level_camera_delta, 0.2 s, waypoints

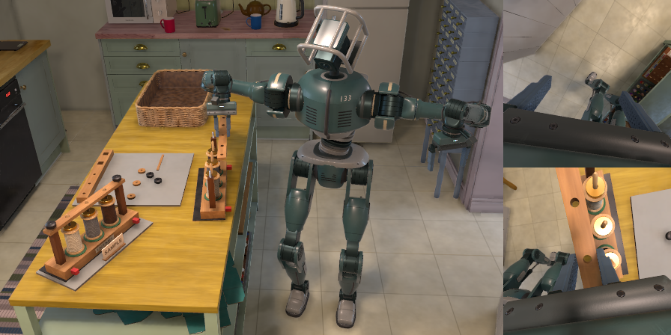R -135 947 1817, 0 94 -34, -100 0 -2, 31. L 645 960 1574, 1 100 -1, -98 1 -21, 110. Base. Camera 1179, -1 52 86, 100 3 0

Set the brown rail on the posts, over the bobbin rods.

R503511496500500500491 L500500500 B501500500
